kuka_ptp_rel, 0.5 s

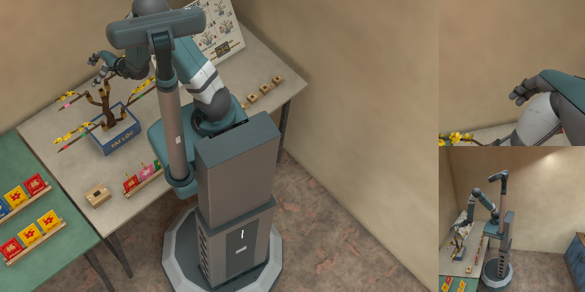R joints -27 30 141 -46 59, 476 254 419, 20 68 -71, 96 -27 0, 75, tips 15 1 125, 21 92 126, 4 92 125. Torso joints 880. Base. Camera -840 436 2172, 43 -22 -88, -46 -89 -1

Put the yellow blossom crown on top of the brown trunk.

PTP_REL {A1 -0.01, A2 0.06, A3 -0.09, A4 0.06, A5 0.00}
GRIP(69.9)
SET_thumb({thumb_x -0.3, thumb_y -10.0, thumb_z -1.1})
SET_index({index_x -5.3, index_y 10.9, index_z -1.0})
SET_middle({middle_x 1.0, middle_y -41.9, middle_z -27.1})
